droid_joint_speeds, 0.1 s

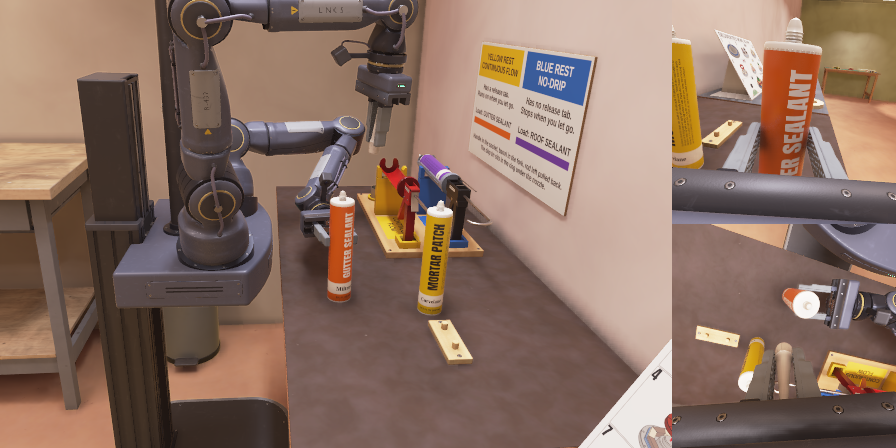R joints -17 2 -8 89 -14 94 -12, 369 -248 351, -5 9 -99, -36 93 10, 18. L joints 15 85 45 125 -45 -38 -55, 317 -199 130, 18 -98 0, -98 -18 0, 48. Torso joints 541. Base. Camera 182 -1223 559, 11 93 -36, 99 -11 4

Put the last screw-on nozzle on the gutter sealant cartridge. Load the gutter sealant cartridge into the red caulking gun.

[-0.15, -0.22, 0.17, 0.60, -0.18, -0.29, -0.22, 0.86, 0.00, 0.00, 0.00, 0.00, 0.00, 0.00, 0.00, 0.62, 0.000, 0.000, 0.000, 0.00]
